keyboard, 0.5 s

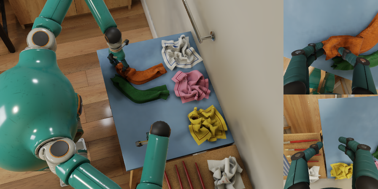R 115 1299 338, -1 100 0, -27 0 96, 40, tips 0 -29 145, 12 28 147, -12 28 147. L -42 1399 781, 11 99 -9, 74 -14 -65, 38, tips 0 28 146, 12 -27 147, -12 -27 147. Base. Camera 2180, 4 91 41, 100 -5 0

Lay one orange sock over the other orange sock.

L> d6 f1 s4 x17 thumb 0 -8 0 index 0 7 0 middle 0 7 0
